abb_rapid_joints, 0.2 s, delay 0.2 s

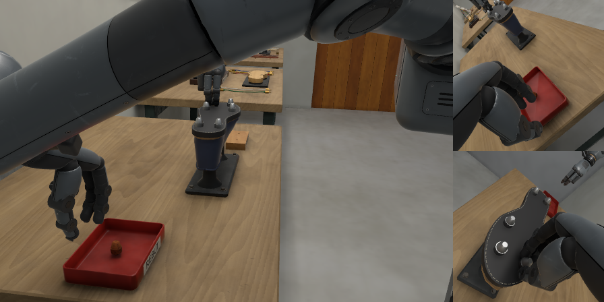R joints 91 65 -92 89 141 -63 -76, 570 -157 175, 0 1 -100, -21 98 1, 9, tips 15 33 123, 25 61 125, 6 57 124, -13 41 57. L joints 73 88 -107 66 -24 75 64, 512 451 136, -1 0 -100, -9 100 0, 30, tips 17 -24 123, 26 -70 125, 6 -70 125, -13 -40 67. Torso joints 650. Base. Camera 165 837 416, 33 -88 -34, -93 -35 2
T_ROB_R: MoveAbsJ [91.1,65.3,-92.3,89.1,140.9,-63.5,-75.8], vmax, fine, tool0;
T_ROB_R: g_MoveTo 9.4;
T_ROB_R: Set_thumb [14.8,33.0,123.4];
T_ROB_R: Set_index [24.7,60.7,124.7];
T_ROB_R: Set_middle [5.6,57.2,124.5];
T_ROB_R: Set_ring [-13.4,41.1,57.1];
T_ROB_L: MoveAbsJ [73.4,88.5,-106.5,66.0,-24.0,74.7,64.0], vmax, fine, tool0;
T_ROB_L: g_MoveTo 29.7;
T_ROB_L: Set_thumb [16.5,-23.6,123.2];
T_ROB_L: Set_index [25.6,-70.0,125.2];
T_ROB_L: Set_middle [5.6,-69.8,124.5];
T_ROB_L: Set_ring [-13.1,-40.0,66.7];
Set_torso [649.6];
Set_base [0.0,0.0,0.0];

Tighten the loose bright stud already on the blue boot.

T_ROB_R: MoveAbsJ [105.7,75.0,-113.0,111.4,124.1,-29.7,-26.8], vmax, fine, tool0;
T_ROB_R: g_MoveTo 0.0;
T_ROB_R: Set_thumb [20.8,51.0,117.4];
T_ROB_R: Set_index [23.8,51.6,121.8];
T_ROB_R: Set_middle [5.6,49.8,121.3];
T_ROB_R: Set_ring [-13.4,43.1,56.1];
T_ROB_L: MoveAbsJ [73.4,88.5,-106.5,66.0,-24.1,74.7,64.0], vmax, fine, tool0;
T_ROB_L: g_MoveTo 30.3;
T_ROB_L: Set_thumb [16.4,-23.6,123.2];
T_ROB_L: Set_index [25.7,-70.1,125.1];
T_ROB_L: Set_middle [5.6,-69.7,124.5];
T_ROB_L: Set_ring [-13.3,-40.0,66.8];
